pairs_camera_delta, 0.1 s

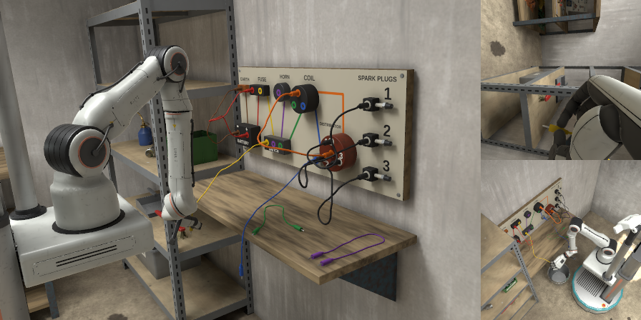R -176 237 1586, 46 43 77, -80 -18 57, 0, tips 24 50 155, 27 76 157, 9 64 89, -14 61 79, -31 60 72. Base. Camera 1315, -7 -96 -26

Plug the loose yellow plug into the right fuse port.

position x=-4 y=-23 z=-9 rotation rx=-4.0 ry=+4.2 rz=+7.2 grip=+1 thumb thumb_x=+2 thumb_y=+15 thumb_z=-7 index index_x=+2 index_y=-15 index_z=-9 middle middle_x=+0 middle_y=+1 middle_z=-1 ring ring_x=+0 ring_y=+0 ring_z=+0 little little_x=+1 little_y=+0 little_z=+0 | base forward=+0 left=+0 turn_left=+0.0
